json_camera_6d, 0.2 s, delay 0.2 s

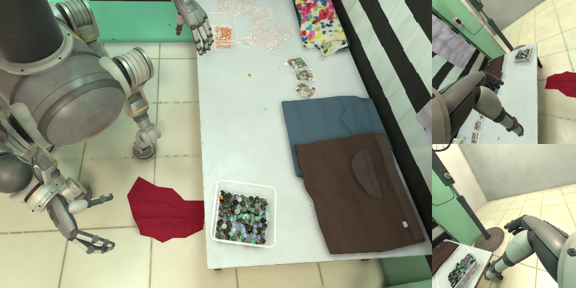R -219 157 605, 82 12 55, 17 88 -44, 81, tips 13 -10 103, 18 89 104, 3 90 105, -11 90 102, -24 88 86. L -72 -282 816, -6 51 86, -69 -64 34, 81, tips 13 10 103, 18 -89 104, 3 -89 105, -11 -90 102, -24 -88 86. Camera 1150, 5 -51 -86
{"right": {"position": [-0.219, 0.157, 0.605], "rotation": [0.540, -0.459, -0.706, 0.171, 0.881, -0.442], "gripper": 0.081, "thumb": [0.013, -0.010, 0.103], "index": [0.018, 0.089, 0.104], "middle": [0.003, 0.090, 0.105], "ring": [-0.011, 0.090, 0.102], "little": [-0.024, 0.088, 0.086]}, "left": {"position": [-0.072, -0.282, 0.816], "rotation": [-0.723, 0.573, -0.387, -0.689, -0.642, 0.337], "gripper": 0.081, "thumb": [0.013, 0.010, 0.103], "index": [0.018, -0.089, 0.104], "middle": [0.003, -0.089, 0.105], "ring": [-0.011, -0.090, 0.102], "little": [-0.024, -0.088, 0.086]}}

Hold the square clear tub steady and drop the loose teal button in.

{"right": {"position": [-0.220, 0.157, 0.605], "rotation": [0.540, -0.458, -0.706, 0.170, 0.881, -0.441], "gripper": 0.081, "thumb": [0.013, -0.010, 0.103], "index": [0.018, 0.089, 0.104], "middle": [0.003, 0.090, 0.105], "ring": [-0.011, 0.090, 0.102], "little": [-0.024, 0.088, 0.086]}, "left": {"position": [-0.072, -0.282, 0.816], "rotation": [-0.723, 0.573, -0.387, -0.689, -0.642, 0.336], "gripper": 0.060, "thumb": [0.013, 0.010, 0.103], "index": [0.014, -0.089, 0.104], "middle": [0.005, -0.037, 0.063], "ring": [-0.009, -0.033, 0.056], "little": [-0.018, -0.031, 0.057]}}
